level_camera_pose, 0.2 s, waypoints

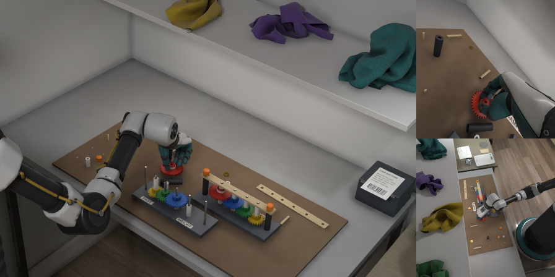R -46 1223 1521, 0 100 0, 32 0 95, 12, tips 15 33 124, 22 57 126, 4 63 125, -12 54 122, -27 56 109. Base. Camera 1263, 3 60 80, 100 -5 0
R489806630500600500532500595012t500500500i500500500m500500500r500500500l500500500 B500500500

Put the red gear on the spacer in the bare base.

R486800628500600500533500594000t501511497i499494497m500495498r500500499l499500500
